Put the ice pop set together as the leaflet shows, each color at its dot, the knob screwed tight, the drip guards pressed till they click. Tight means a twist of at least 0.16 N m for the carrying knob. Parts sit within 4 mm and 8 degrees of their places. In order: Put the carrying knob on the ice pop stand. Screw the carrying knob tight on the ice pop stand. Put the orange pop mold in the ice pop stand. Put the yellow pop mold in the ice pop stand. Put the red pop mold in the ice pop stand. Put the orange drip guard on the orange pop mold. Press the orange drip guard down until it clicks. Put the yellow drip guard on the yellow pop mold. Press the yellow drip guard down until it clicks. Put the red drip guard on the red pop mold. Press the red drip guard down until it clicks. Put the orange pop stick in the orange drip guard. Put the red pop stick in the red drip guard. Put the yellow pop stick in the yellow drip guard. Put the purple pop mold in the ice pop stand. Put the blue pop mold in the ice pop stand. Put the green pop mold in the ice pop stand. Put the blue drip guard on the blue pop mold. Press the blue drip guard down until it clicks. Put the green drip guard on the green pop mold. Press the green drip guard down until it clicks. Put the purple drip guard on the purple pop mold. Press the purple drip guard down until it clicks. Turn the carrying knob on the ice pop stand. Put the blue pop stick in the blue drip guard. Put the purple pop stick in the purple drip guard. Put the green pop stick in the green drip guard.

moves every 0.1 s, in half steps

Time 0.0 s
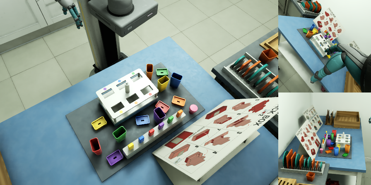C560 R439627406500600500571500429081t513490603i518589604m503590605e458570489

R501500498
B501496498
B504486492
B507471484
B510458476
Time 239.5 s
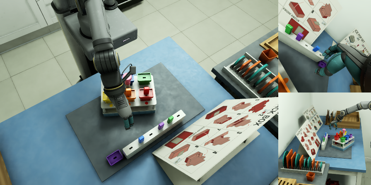C560 R492656312499600501540501408046t512510604i518569605m504568605e461580404

R451582372498468496500
R456594385498472496500
R465604412
R475604437498490499500
R486592462
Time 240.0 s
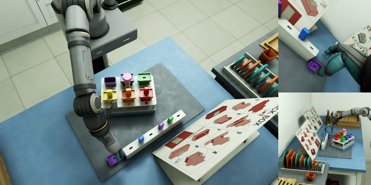C560 R483674290500600501555500416046t512510604i518569605m504569605e454602383

R494572481
R498546493
hold
hold
hold
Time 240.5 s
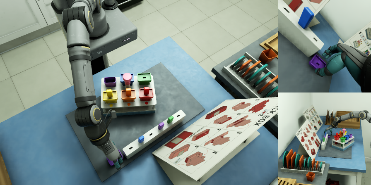C560 R483683288500600500555500417046t512510604i518569605m504569605e453609380

hold
hold
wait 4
R500506500
R500514500
R500520500
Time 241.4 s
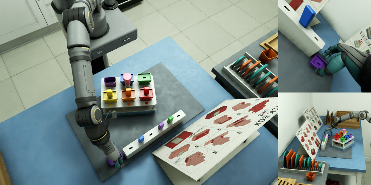C560 R483685288500600500555500417046t512510604i518569605m504569605e453610380

R500522500
R500516500
R500512500
hold
hold
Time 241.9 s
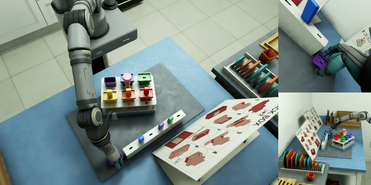C560 R483688288500600500555500417046t512510604i518569605m504569605e453612379

hold
Rt501506500i500495500m500495500
hold
Ri500495500m500495500
Rt500504500i500495500m500495500
Rt500504500i500495500m500495500
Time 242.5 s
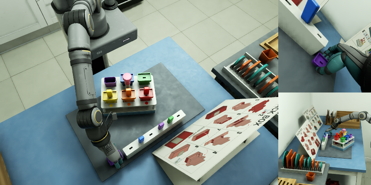C560 R483688288500600500555500417037t513515604i518564605m504564605e453612379

Rt500499500i500499500m499500500
Rt500505499i500497499m500499499
Rt501512498i499494499m500498499
Rt501516497i499491498m500496499
hold
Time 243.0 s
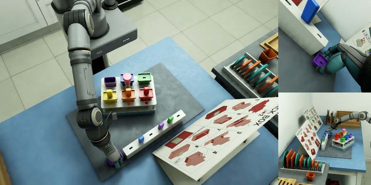C560 R483688288500600500555500417034t513516604i517562605m503563605e453612379

Rt501515497i500490498m500494499
hold
hold
R499476502
R499448502500502500500
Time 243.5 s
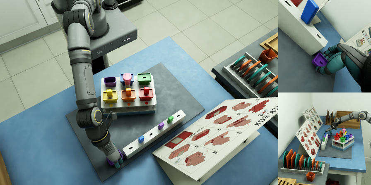C560 R483686288500600500555500417033t513516604i518562605m503562605e453611380

R499410502500508497500
R498382506498514496500
R498366523496520495500
R495364546495522494500
R493376577496526492500
